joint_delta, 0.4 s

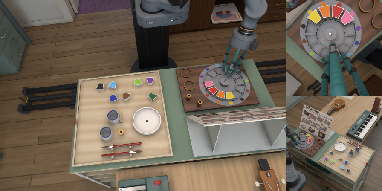R joints -54 10 32 108 -41 44 57, 489 333 52, 28 -15 -95, -2 -99 15, 50. Torso joints 688. Base. Camera 1062 -107 880, -50 -1 -87, 10 99 -7

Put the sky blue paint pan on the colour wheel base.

R528490463521518520398500
